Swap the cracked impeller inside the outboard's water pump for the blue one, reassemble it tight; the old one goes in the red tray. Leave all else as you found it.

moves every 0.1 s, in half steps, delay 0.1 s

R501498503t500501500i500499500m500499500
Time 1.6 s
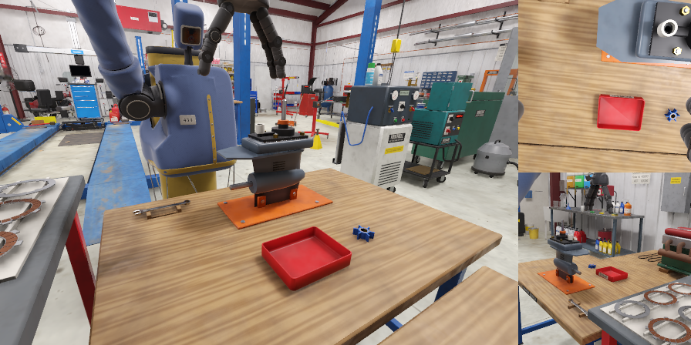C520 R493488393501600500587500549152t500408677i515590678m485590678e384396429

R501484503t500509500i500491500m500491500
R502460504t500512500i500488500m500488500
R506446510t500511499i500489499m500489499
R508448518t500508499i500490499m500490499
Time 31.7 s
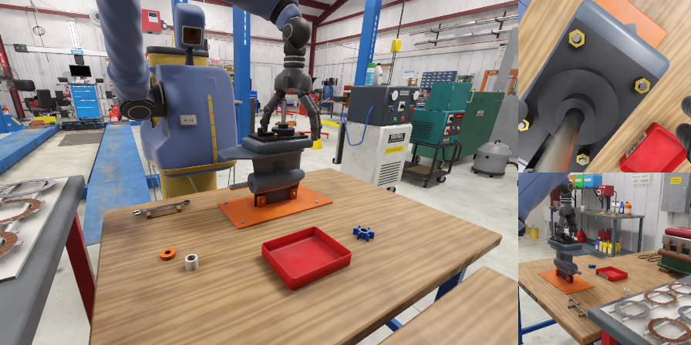C520 R524529432499600500586501449152t500407674i515585678m485585678e417416413

R486468488t500510504
R485454542t500510504e479472520
R510484559t500503501e514486520
R537528540t500499500
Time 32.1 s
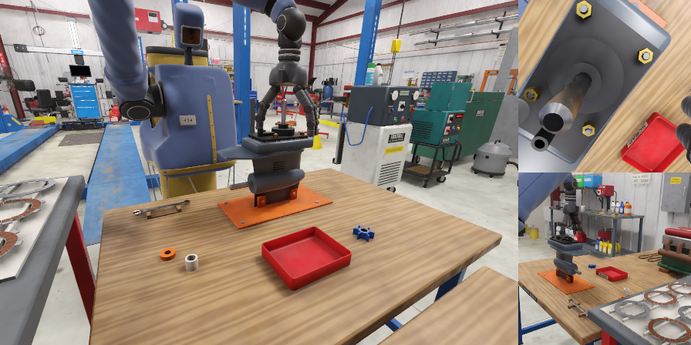C520 R521523432500600500587500451147t500415677i515585678m485585678e415412416

R525542500t500498499
R493518471
R479498451
R484490447
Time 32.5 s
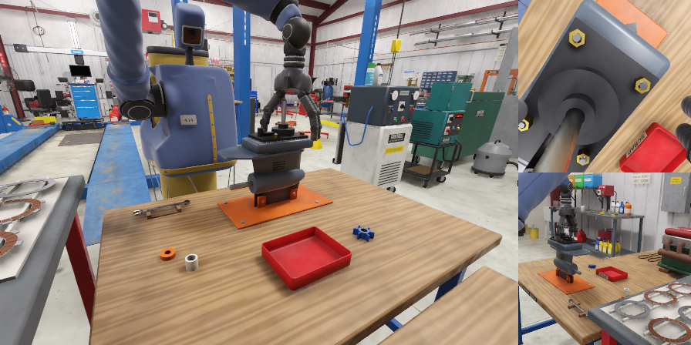C520 R525529433499600500587501450152t500409675i515585678m485585678e418416414

R487468490t500510504e477484508
R487454543t500510504e480472523
R510484559t500503501e513490517
R537530537t500499500e547518502
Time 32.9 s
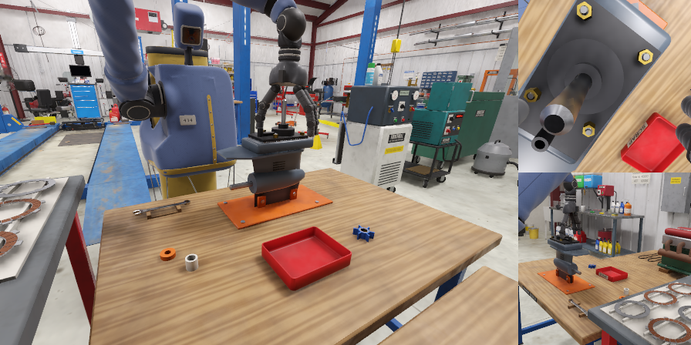C520 R521523432500600500587500451147t500415677i515585678m485585678e415413416

R526542499t500498499
R493518471
R478496453
R484490447
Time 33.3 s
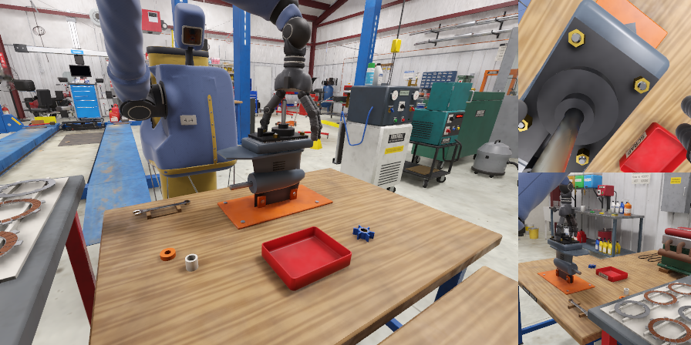C520 R525529433499600500587501450152t500409675i515585678m485585678e418416414

R485468489t500510504
R482450540t500510504e475470520
R483454550t500503501
R492478526t500499500
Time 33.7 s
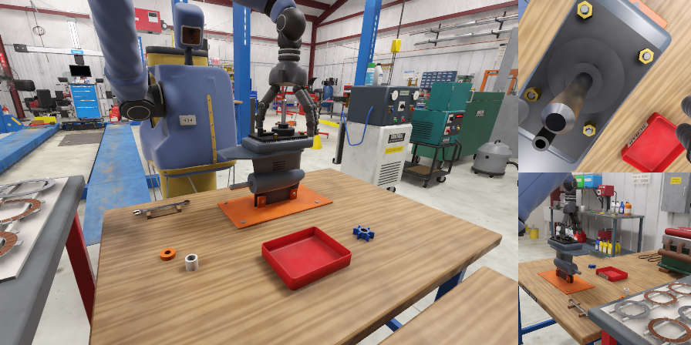C520 R520522432500600500587500451147t500415677i515585678m485585678e412411416

hold
hold
hold
hold
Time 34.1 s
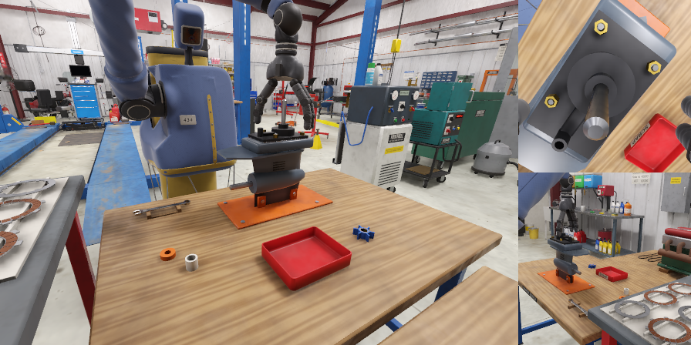C520 R520521433500600500587500451149t500414677i515585678m485585678e412412416

R499496506
R500496504
hold
R502498504
